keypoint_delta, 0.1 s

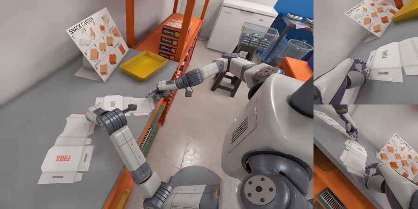R 74 573 586, -26 97 3, -96 -26 11, 0, tips 33 78 94, 29 110 121, 5 40 64, -10 37 59, -22 37 54. L -192 574 417, -18 97 19, 67 26 -70, 0, tips 33 -78 95, 28 -110 121, 6 -41 64, -10 -37 59, -22 -37 54. Base. Camera 579, 8 72 68, 99 -11 0

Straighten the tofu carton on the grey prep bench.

R501514501t500500500i500500500m500500500r500500500l500500500 L500514500t500500500m500500500r500500500l500500500 B500500500
